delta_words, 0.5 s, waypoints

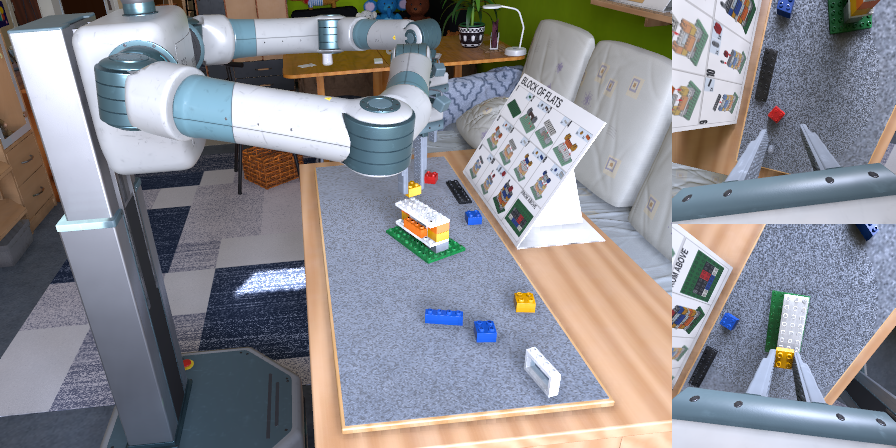R 130 502 1113, 0 100 -1, -88 -1 -47, 30. L 190 502 1394, 0 100 0, -88 0 -47, 59. Base. Camera 630, -3 47 88, 100 6 0

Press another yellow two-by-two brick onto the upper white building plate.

R down 8 tipaway 0 close 30 L near 1 tipaway 0 B501500500
